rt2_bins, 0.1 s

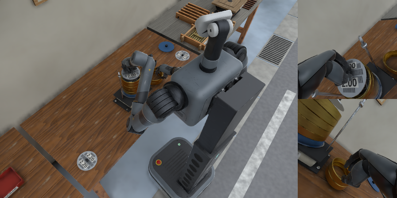R 475 -168 95, 37 2 -93, 92 13 37, 23, tips 17 27 123, 25 66 125, 6 66 124, -14 66 121. L 523 44 257, 1 -1 -100, -100 0 -1, 9, tips 16 -35 123, 25 -58 124, 6 -62 125, -13 -55 121. Base. Camera -253 583 1274, 43 -38 -82, -66 -75 0

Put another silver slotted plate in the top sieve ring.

0 128 128 125 128 128 128 195 128 128 128 128 128 128 128 128 128 128 128 128 128 128 126 128 128 128 255 128 128 128 128 128 128 128 128 128 128 128 128 128 128 128
